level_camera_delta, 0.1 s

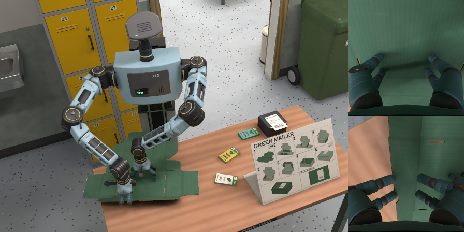R -326 1375 1016, 0 100 2, 1 -2 100, 34, tips 19 -24 108, 19 26 110, -19 26 110, -19 -25 109. L -264 1407 1161, -1 100 1, -100 -1 -2, 90, tips 18 53 131, 19 -53 131, -19 -53 131, -19 52 132. Base. Camera 2223, -5 65 75, 100 8 0

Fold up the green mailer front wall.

R501500509500499501499t500501499i500501500m500501500r500503497 L501514497499499500499t500500500i500501501m500503501r500507499 B500500500
